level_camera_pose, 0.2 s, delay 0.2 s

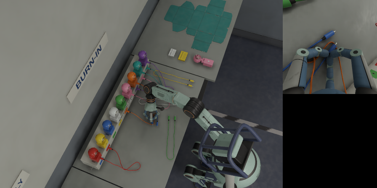R -10 1860 789, 0 80 -60, -87 -29 -40, 5, tips 0 -12 132, 8 5 131, -9 6 133. Base. Camera 1868, -4 88 47, 100 4 0
R497965447500580440413471460005t500500500i500500500m500500500 B500500500

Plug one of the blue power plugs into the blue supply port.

R497962447500580440413470460000t500505498i494497498m504497496
